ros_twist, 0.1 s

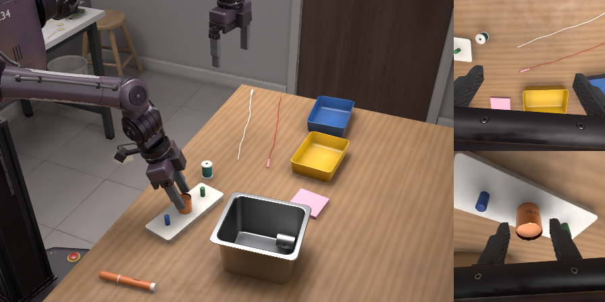R 545 113 56, 30 18 -94, -50 87 1, 48. L 490 396 289, 0 0 -100, 0 100 0, 110. Camera 1172 -578 842, -47 66 -58, 82 58 -1

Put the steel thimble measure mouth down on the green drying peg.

right_twist: {linear: {x: -0.048, y: -0.058, z: 0.170}, angular: {x: 0.00, y: 0.00, z: 0.00}}
right_gripper: {position: 0.048}
left_twist: {linear: {x: 0.000, y: 0.000, z: 0.000}, angular: {x: 0.00, y: 0.00, z: 0.00}}
left_gripper: {position: 0.110}
